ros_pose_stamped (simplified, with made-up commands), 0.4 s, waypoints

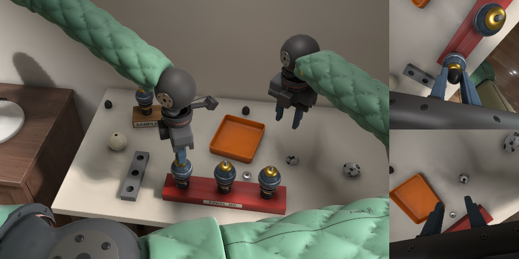R 730 -431 152, 0 0 -100, -41 -91 0, 39. L 541 -196 155, 0 0 -100, -87 -49 0, 24. Base. Camera -78 -430 913, 67 21 -71, 28 -96 -2
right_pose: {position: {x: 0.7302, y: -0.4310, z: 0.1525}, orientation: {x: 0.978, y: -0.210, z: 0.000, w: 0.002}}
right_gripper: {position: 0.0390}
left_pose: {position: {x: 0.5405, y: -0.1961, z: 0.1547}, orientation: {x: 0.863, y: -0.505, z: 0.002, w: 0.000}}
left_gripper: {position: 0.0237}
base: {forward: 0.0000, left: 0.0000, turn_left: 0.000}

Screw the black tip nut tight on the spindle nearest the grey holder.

right_pose: {position: {x: 0.7306, y: -0.4312, z: 0.1534}, orientation: {x: 0.978, y: -0.210, z: 0.001, w: -0.001}}
left_pose: {position: {x: 0.5395, y: -0.1963, z: 0.1552}, orientation: {x: 0.553, y: -0.833, z: 0.001, w: -0.001}}
left_gripper: {position: 0.0137}
base: {forward: 0.0000, left: 0.0001, turn_left: 0.000}
